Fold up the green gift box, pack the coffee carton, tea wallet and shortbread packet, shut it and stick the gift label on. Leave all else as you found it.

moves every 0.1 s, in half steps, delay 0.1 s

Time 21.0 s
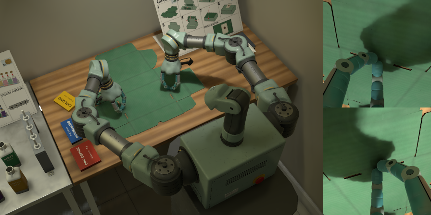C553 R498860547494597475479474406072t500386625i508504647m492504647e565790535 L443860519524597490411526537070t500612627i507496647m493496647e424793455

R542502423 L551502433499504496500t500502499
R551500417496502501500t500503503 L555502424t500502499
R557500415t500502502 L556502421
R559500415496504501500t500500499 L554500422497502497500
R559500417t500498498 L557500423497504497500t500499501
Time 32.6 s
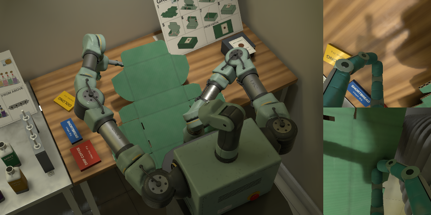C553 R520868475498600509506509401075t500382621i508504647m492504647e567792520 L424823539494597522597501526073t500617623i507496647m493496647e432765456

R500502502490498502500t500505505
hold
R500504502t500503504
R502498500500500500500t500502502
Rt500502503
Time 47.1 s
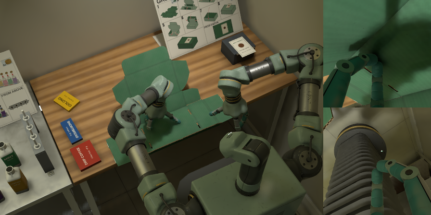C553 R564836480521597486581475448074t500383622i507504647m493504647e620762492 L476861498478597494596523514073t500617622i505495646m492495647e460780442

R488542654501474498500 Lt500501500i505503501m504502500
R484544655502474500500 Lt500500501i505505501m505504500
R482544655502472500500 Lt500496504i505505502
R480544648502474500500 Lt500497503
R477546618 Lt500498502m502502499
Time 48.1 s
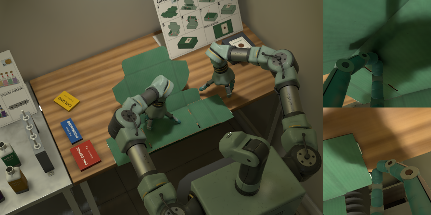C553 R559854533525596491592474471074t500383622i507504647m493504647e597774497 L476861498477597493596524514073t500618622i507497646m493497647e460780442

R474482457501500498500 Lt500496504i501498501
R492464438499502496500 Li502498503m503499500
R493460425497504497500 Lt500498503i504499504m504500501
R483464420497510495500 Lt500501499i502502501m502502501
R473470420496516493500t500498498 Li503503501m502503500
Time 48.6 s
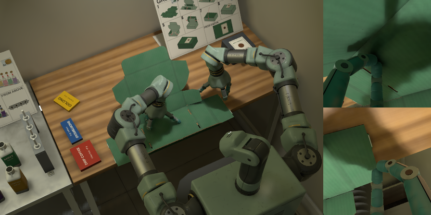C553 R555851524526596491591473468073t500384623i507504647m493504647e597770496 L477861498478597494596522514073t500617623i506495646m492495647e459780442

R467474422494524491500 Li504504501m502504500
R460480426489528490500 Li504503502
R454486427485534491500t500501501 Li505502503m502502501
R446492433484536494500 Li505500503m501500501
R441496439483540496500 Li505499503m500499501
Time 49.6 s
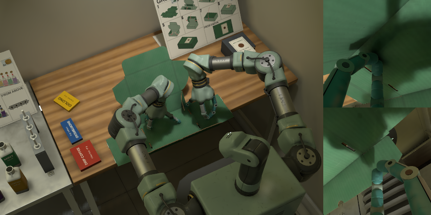C553 R534846497520590462566459437074t500382622i507504647m493504647e586774496 L476861498477597494596524514073t500618621i507497647m494497647e460780443

R432528486496536509500
R455520493498524507500t500499499
hold
hold
R498500500t500501500
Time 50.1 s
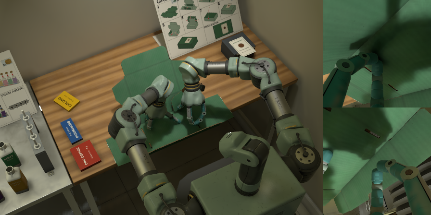C553 R522851493506589456552459425074t500383622i507504647m493504647e583782496 L476861498477597494596524514073t500618621i507497647m494497647e460780443

hold
Rt500499499
R513494503501494498500 L500516494
R545478513505482495500 L500498494
R575464526508470492500t500499499 L498476490
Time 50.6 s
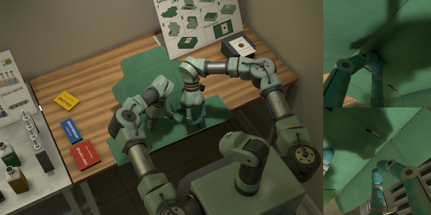C553 R522851494507589456553459426074t500383622i507504647m493504647e583781496 L476861498477597494596524514073t500618621i507497647m494497647e460779442

R591460541514468490500 L496446483t500499501i500499500m499499499
R591458549518472491500 L493418473t500499502
R583454549523482492500 L492402467
R566454539521492493500 L490412468
R539468523515498494500 L492442477500498500500t500499501
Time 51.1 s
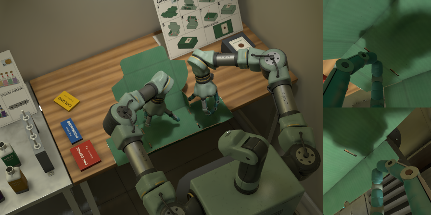C553 R539844503519593467564463432074t500382622i507504647m493504647e592771496 L475850495475597493596525514073t500617623i508496647m493496646e457771440

Rt500501501 Lt500499500
Lt500500499
Lt500502498
L500498498
Rt500499499 Lt500504496
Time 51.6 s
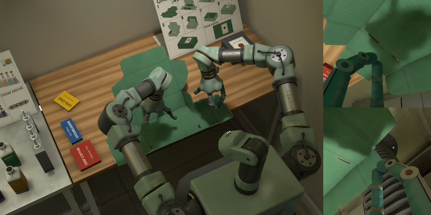C553 R544840506521594474563466431073t500383623i507504647m493504647e595767496 L474844492475597493596525515071t500614626i508496647m493496646e455765437

R502486493502510501500 L493490489500496500500
R503470489508526500500 L482476478500490500500
R492462486510548499500t500501501 L465474468500480500500
R474470486510564499500 L451486461502468501500
R455484487508576500500 L440500458502460501500
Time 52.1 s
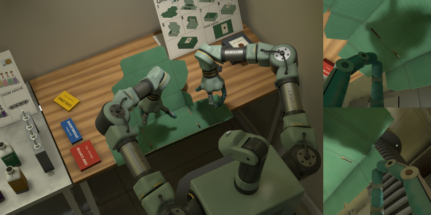C553 R544836505517595474550469419073t500383623i507504647m493504647e599765495 L470840489476597491594526522074t500617622i508496647m493496646e450763434

R444496490506580499500t500499500 L436510459500456502500
R442498490506582499500 L436512459500456500500
R442498490506582499500 L435512457500456500500
R444496490508582498500t500501501 L435510457502454501500
R443496488506582499500t500501500 L435510457500454502500
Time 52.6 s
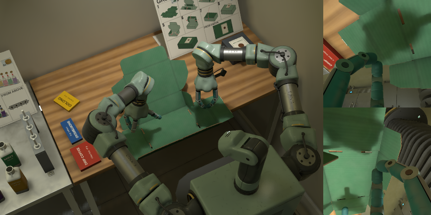C553 R531835503502596474496474404073t500383623i507504647m493504647e597769496 L457843480479597485582526551074t500617622i508496647m493496646e440765427

R443496488506582500500t500500499 L437510456500454502500
R442496490506584500500t500498498 L437512456500456502500
R442498490506584500500 L435512457502456501500
R442496490506584499500 L436512459502456501500
R443496488506582499500 L436512459500454502500
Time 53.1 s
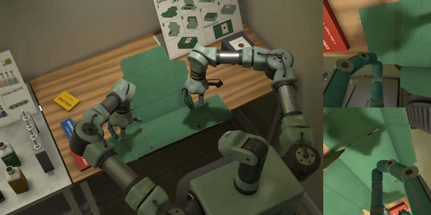C553 R518835502489598482440478423074t500383622i507504647m493504647e593773497 L443846472484597479560526575074t500617622i508496647m493496646e431768418

R443496488506582499500 L438510458500454502500
R454522489506568500500 L447508464500462500500
R471568493504542499500
R489610497
R500634500501506498500
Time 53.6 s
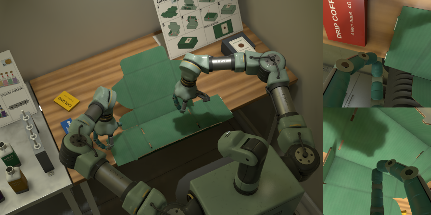C553 R508841500484598492411482458074t500382622i507504647m493504647e588779497 L432848465490597476539526589074t500617622i508496647m493496646e426770412

R504614499
R503570497502500500500
R503526497
L501496496
hold
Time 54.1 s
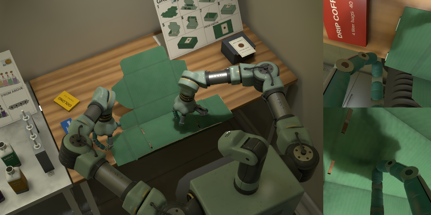C553 R508859501485599493410483459074t500382622i507504647m493504647e586788497 L432848465490597476538526589074t500617622i508496647m493496646e426770412

hold
R502508500 L500498502
R502516500 L501498504
R501522498 L501498504
R501522498502500500500 L498500507
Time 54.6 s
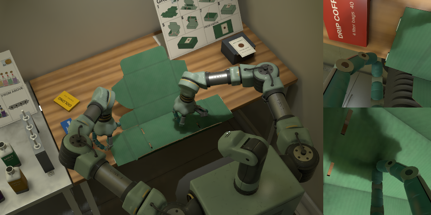C553 R508861501485599493410483459074t500382622i507504647m493504647e586790497 L432848465490597476538526589074t500617622i508496647m493496646e426770412

R503518497i500501500 L490514519
L483532537
Ri499503501 L478546551
Ri499504502m501501501 L481546554
L505532544
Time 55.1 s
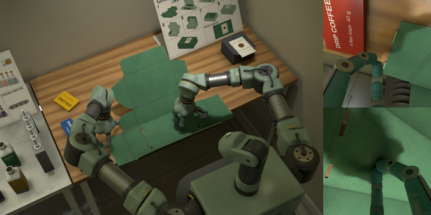C553 R508861501484599494411483459073t500382622i507503646m493504646e586790497 L429853472490597476538526589074t500617622i508496647m492496646e431776420

Ri498505503m501502502 L532512527
Ri498506503 L547486498500500502500
L548464471499498502500
L560456460496496501500
L571458461492492502500t500503497
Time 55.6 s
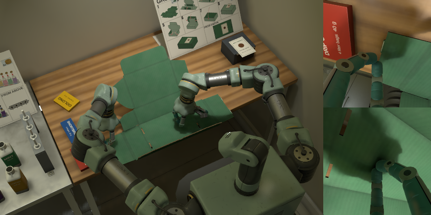C553 R508861500484599494411483459073t500382622i506503647m493503647e586790497 L433854474490597476536526590072t500615624i508496647m492496646e432776421

L577464470490484502500
L580468475490478501500t500501499
L582476481487472497500t500499501
L584480489486468495500
L584486497485464491500
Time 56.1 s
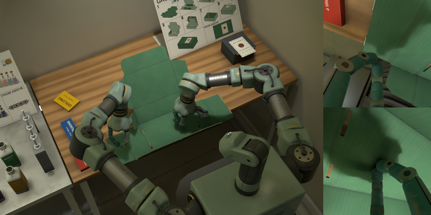C553 R508861501484599494410483459073t500382622i506504648m493504648e586790497 L451847467494595468523532592074t500617622i508496647m492496646e434770422

L585492503485462489500t500500499
L585498509486460487500t500501499
L585502515488458485500t500502498
L580506523492456484500t500503497
L576514530496456485500
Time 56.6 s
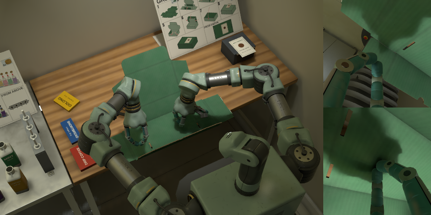C553 R508861501484599494411483459073t500382622i506504648m493504648e586790497 L469846468513591460498541591074t500617622i508496647m492496646e439776428

L568524538503458487500t500499500
L558530541505462488500
L537524532504474493500t500502498
hold
L505504505
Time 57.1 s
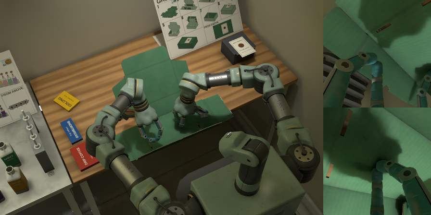C553 R508861501484599494411483459073t500382622i506504648m493504648e586790497 L482850476530589466477541588073t500616624i508496647m492496646e441784430

Lt500500499
Lt500499501
Lt500501499
hold
hold
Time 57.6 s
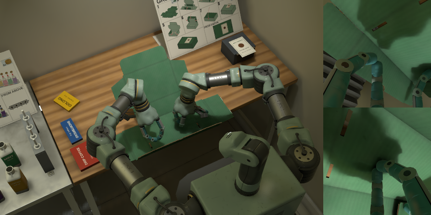C553 R508861501484599494411483459073t500382622i506504648m493504648e586790497 L483851476531589467476541588073t500617623i508496647m492496646e441784430

L498500500
hold
L498500500
hold
hold
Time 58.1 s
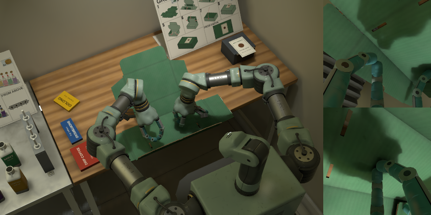C553 R508861501484599494411483459073t500382622i506504648m493504648e586790497 L482851476530589467477541588074t500617622i508496647m492496646e441784430

L463478476500516506500
L425458457499530513500
L389450454502536522500
L380454461505532526500
L401446453509516527500
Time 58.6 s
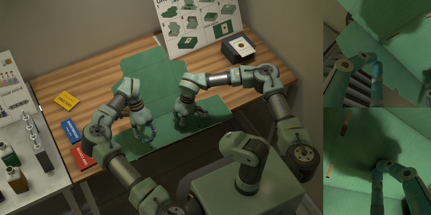C553 R508861501484599494411483459073t500382622i506504648m493504648e586790497 L472846471520591464486539591074t500618622i508496647m492496646e438777427

L436438436514500523500t500499500e444448426
L484460407514494515500t500499501e434476414
L522494385513498509500t500501499
L545520371509502504500
L554530366507504502500
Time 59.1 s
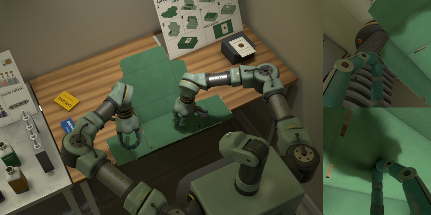C553 R508861501484599494411483459073t500382622i506504648m493504648e586790497 L461838453504596473485528595074t500617623i508496647m492496646e423770407

L556532364506504500500
L554532364506504500500
L554530364506504499500
L551534375506504499500
L530544424
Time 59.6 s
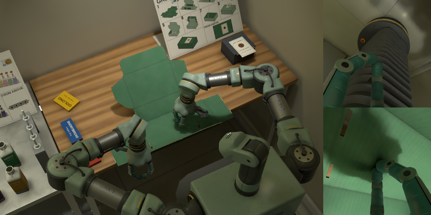C553 R508861501484599494410483459073t500382622i506504648m493504648e586790497 L471845427502597478487522597074t500618622i508496647m492496646e416775396

L508556482
L488564524
L482562542
L479534555498500500500
L480504565496500501500
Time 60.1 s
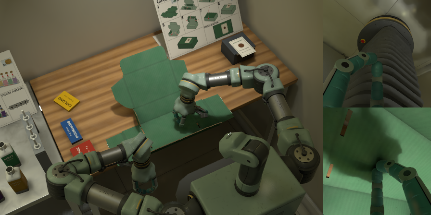C553 R508861501484599494410483459073t500382622i506504648m493504648e586790497 L472858423503598479488521597074t500618622i508496647m492496646e415784396

L480480573494504500500
L483472577494510500500
L485472576496524499500
L487476571496536501500
L487482563496548501500
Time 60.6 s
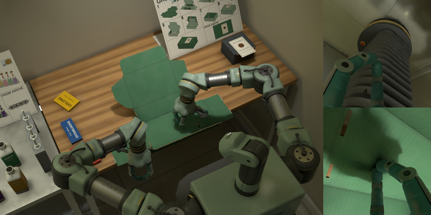C553 R508861501484599494410483459073t500383622i506504648m493504648e586790497 L468854438501597475497525597073t500616623i508496647m492496646e421779406

L485488555496556501500
L483494548496562501500
L482498542496564501500
L479500540499566502500
L479502540499566502500
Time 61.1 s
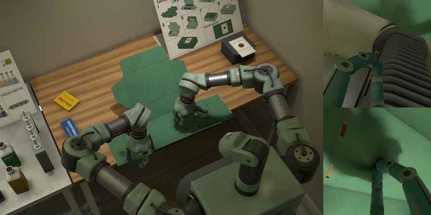C553 R508861501484599494410483459073t500383622i506504648m493504648e586790497 L464853449490596473536529589073t500617623i508496647m492496646e427773415

L484502541500566502500
L489504538500560500500
L492504527500542500500
hold
L499500504500508500500
